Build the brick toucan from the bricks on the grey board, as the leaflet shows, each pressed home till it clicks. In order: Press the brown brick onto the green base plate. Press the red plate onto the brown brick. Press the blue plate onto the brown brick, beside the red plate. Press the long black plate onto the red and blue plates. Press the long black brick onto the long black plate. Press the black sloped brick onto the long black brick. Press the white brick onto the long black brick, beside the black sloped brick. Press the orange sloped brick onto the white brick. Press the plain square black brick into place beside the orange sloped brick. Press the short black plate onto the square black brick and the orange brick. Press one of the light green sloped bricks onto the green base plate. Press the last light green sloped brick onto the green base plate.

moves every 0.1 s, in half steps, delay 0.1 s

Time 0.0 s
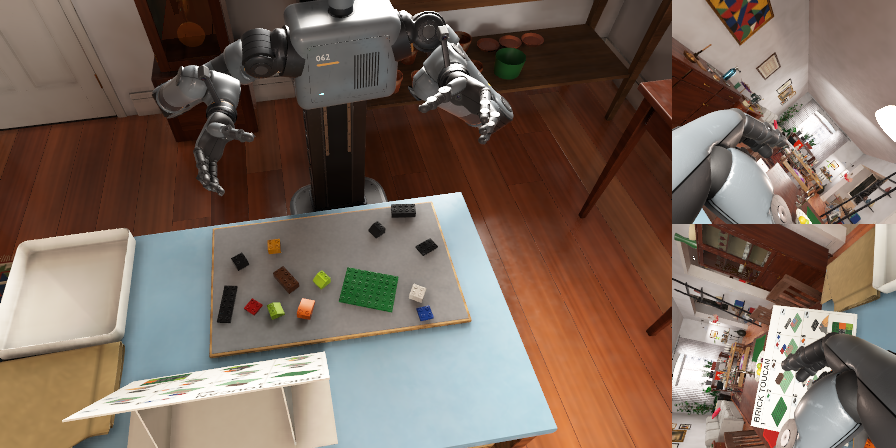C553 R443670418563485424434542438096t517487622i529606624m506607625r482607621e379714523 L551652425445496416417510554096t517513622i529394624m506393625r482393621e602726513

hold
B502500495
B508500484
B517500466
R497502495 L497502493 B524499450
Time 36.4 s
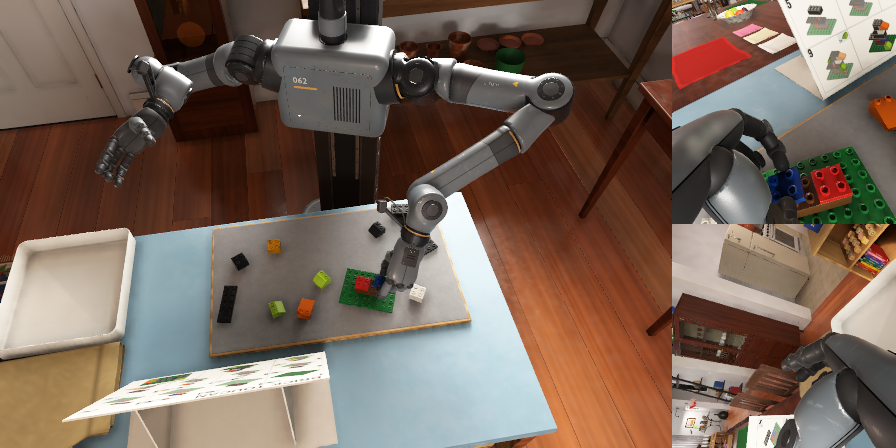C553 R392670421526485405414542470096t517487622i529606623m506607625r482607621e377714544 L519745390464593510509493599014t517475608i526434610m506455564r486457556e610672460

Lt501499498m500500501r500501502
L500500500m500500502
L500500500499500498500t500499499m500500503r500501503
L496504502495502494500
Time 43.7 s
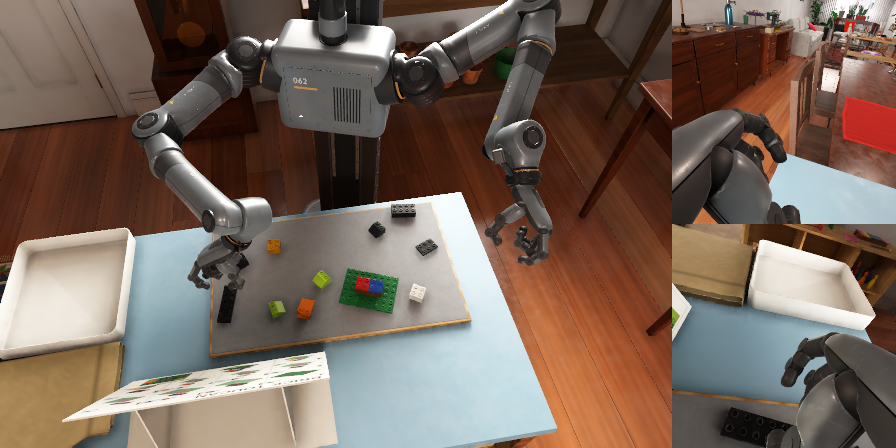C553 R428739385504596472403510521026t517517608i527575609m506544575r487540567e392689458 L578699379452574453430500572026t517483607i527425609m506456574r487460567e606643505

R512520492518500505500e535488475
R506512495511498504500e520492486
Re508496494
hold
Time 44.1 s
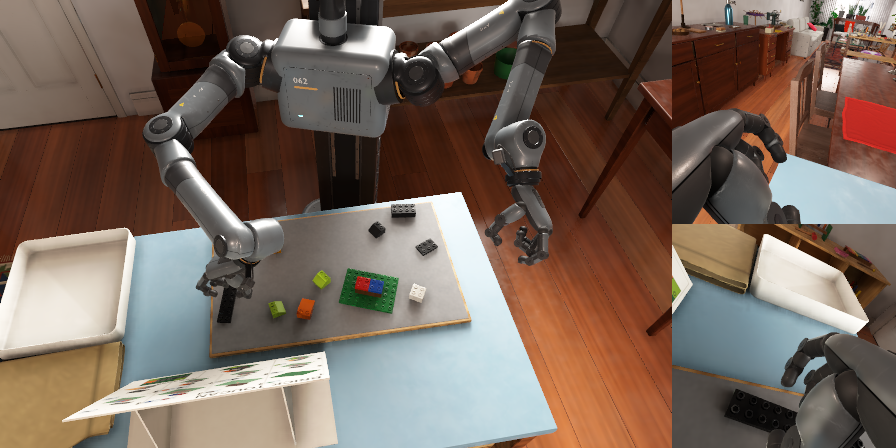C553 R431744384499599486402502521026t517517608i527575609m506544575r487540567e400686452 L578699379452574453430500572026t517483607i527425609m506456574r487460567e606643505

hold
hold
R496510497
R493520494e502498499
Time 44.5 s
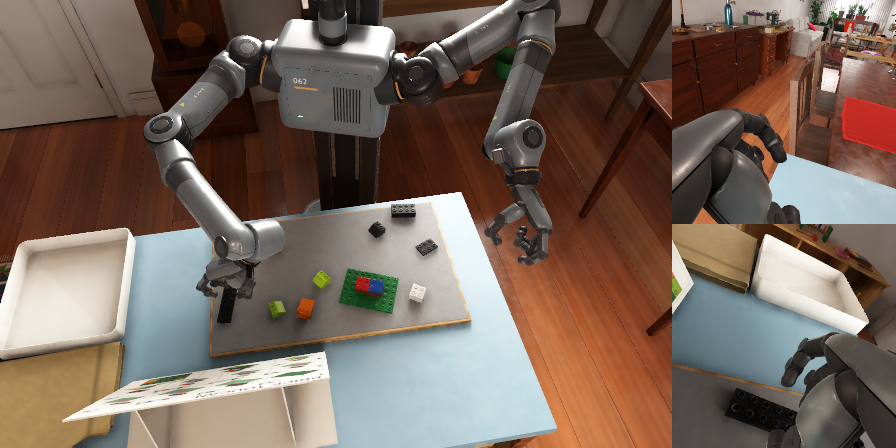C553 R431744384499599486402502521026t517517608i527575609m506544575r487540567e400686452 L578699379452574454430500572026t517483607i527425609m506456574r487460567e606644505

R489532492e506492495
R486538489
R488538492
R491536495
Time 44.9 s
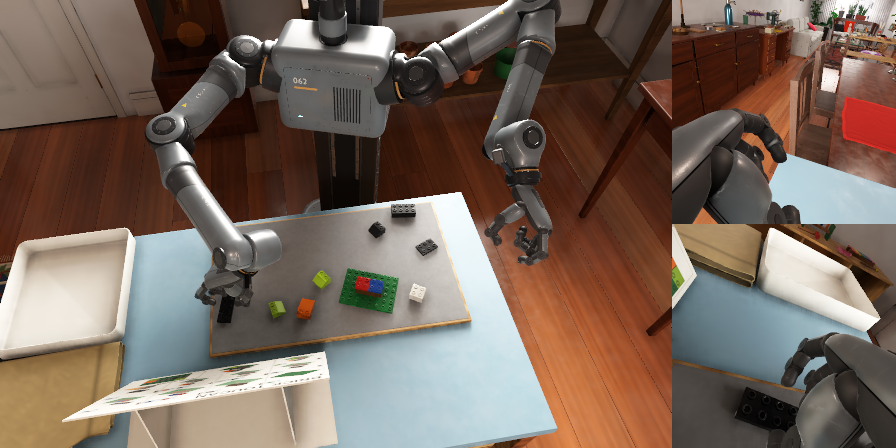C553 R428752382499599486402502521026t517517608i527575609m506544575r487540567e401686451 L578699379452574454430500572026t517483607i527425609m506456574r487460567e606644505

R495528498
R497518499t500503500i500497500
R500510500t500505500i500495500
Ri500495500
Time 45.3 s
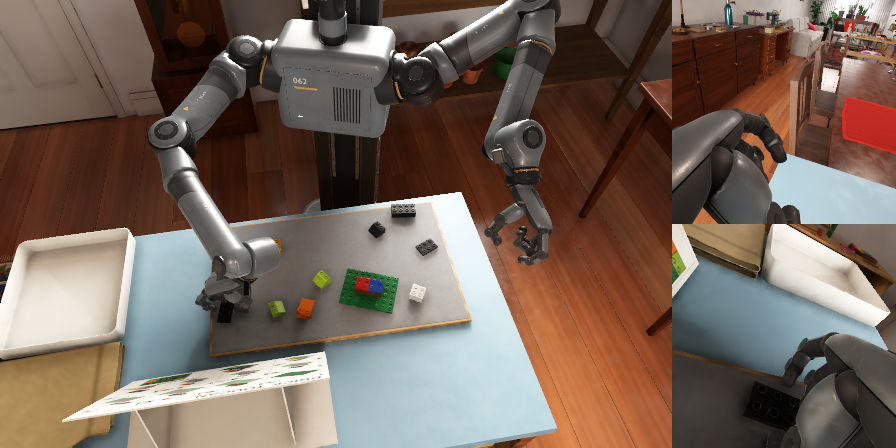C553 R427757381499599486402502521024t517518608i526574609m506544575r487540567e402689451 L578699379452574454430500572026t517483607i527425609m506456574r487460567e606644505

R503504501t500504499i500495500
Ri500495500
Rt500502500i500495500
Rt500502500i500495500
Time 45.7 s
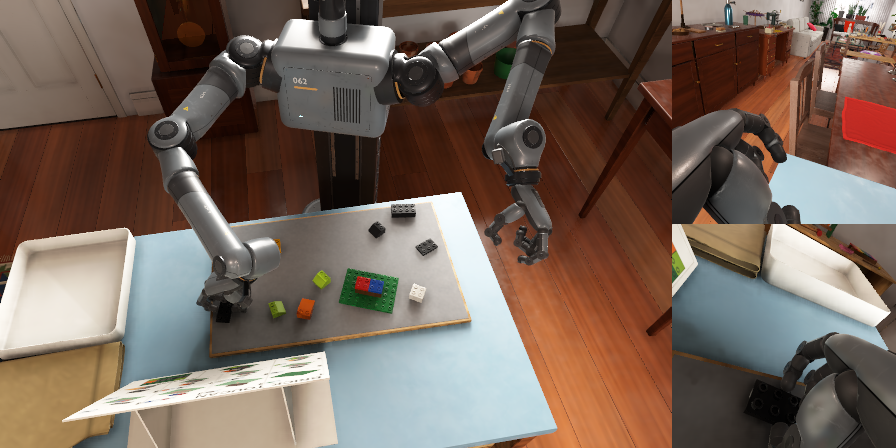C553 R427757381499599486402502521017t518523607i526569609m506544575r487540567e402689452 L577699379452574454430500572026t517483607i527425609m506456574r487460567e606644505

Rt500501500i500500501
Ri500499500m500500499r500500499
Rt500502499i500497499m500500497r500500497
Rt500504499i499495498
Rm500500497r500500497
Rt500505499i499493498m500500497r500500497
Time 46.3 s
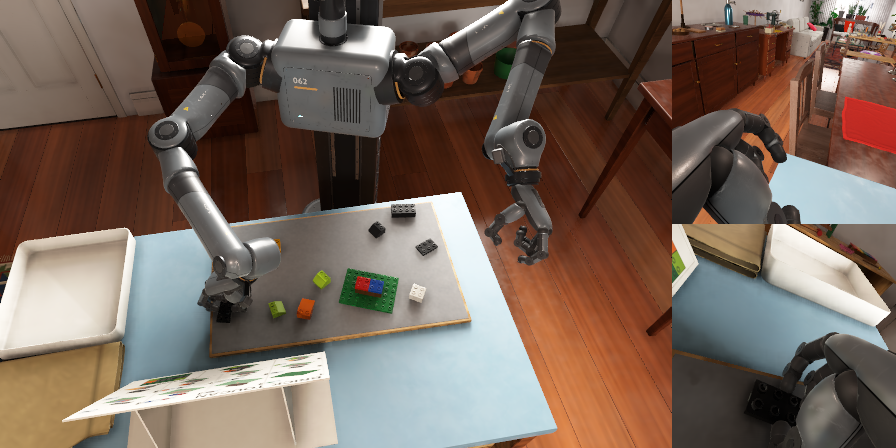C553 R427757381499599486402502521014t517524607i526567608m506544572r487540564e402689451 L578699379452574453430500572026t517483607i527425609m506456574r487460567e606644505

Rm500500497r500500497
R502498499m500500497r500500497
R503494501m500500497r500500497
R507484501500498500500m500500497
